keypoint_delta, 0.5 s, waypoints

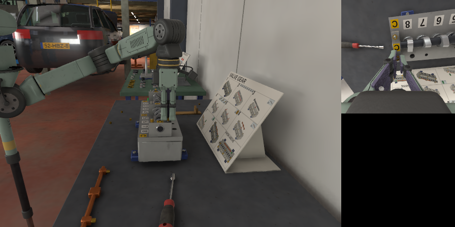R -3 236 673, 0 100 0, 2 0 100, 6. Base. Camera 418, 1 33 94, 100 -2 0

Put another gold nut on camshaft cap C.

R501501499482500520518500483 B500500500
